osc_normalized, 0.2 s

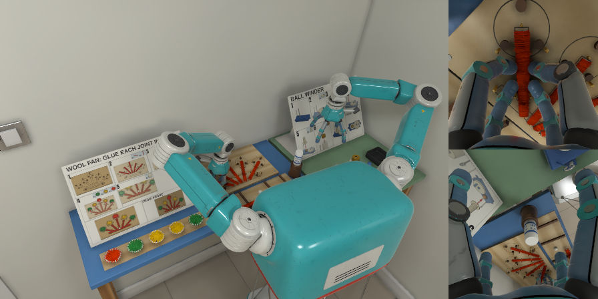R 378 -273 1019, -1 0 -100, -37 93 0, 126, tips 0 -73 123, 72 0 123, 0 72 123, -72 0 123. L 468 171 829, 6 9 -99, 97 24 8, 20, tips 0 17 123, 18 0 123, 0 -17 123, -17 0 123. Base. Camera -418 555 1834, 69 -32 -65, -41 -91 2

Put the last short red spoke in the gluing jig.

[0.000, 0.000, 0.000, 0.000, 0.000, 0.000, -1.00, 0.000, 0.000, 0.000, 0.000, 0.000, 0.000, 0.000, 0.000, 0.000, 0.000, 0.000, 0.000, -0.006, -0.012, -0.002, 0.010, -0.002, 0.004, 0.91, 0.000, 0.000, 0.000, 0.000, 0.000, 0.000, 0.000, 0.000, 0.000, 0.000, 0.000, 0.000, 0.000, 0.000, 0.000]
